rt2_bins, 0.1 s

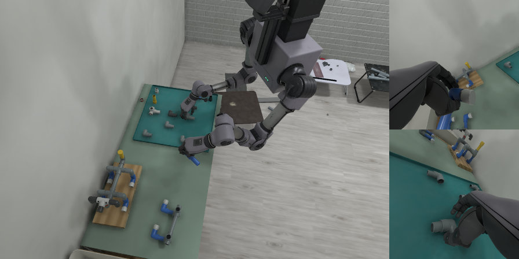R 380 -232 37, 0 0 -100, 94 35 0, 46, tips 15 16 124, 23 77 125, 5 78 125, -11 40 66, -27 38 59. L 546 224 386, 20 -8 -98, -90 38 -22, 26, tips 10 -27 123, 22 -65 126, 5 -71 127, -12 -43 55, -28 -41 51. Base. Camera 766 787 1428, -23 -53 -82, -93 36 3

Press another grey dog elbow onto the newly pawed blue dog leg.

0 128 128 126 128 128 128 152 128 130 128 128 128 128 128 127 128 128 128 128 128 128 128 128 128 128 128 128 128 226 128 128 128 128 128 128 128 128 128 128 128 128 128 128 128 128 128 128
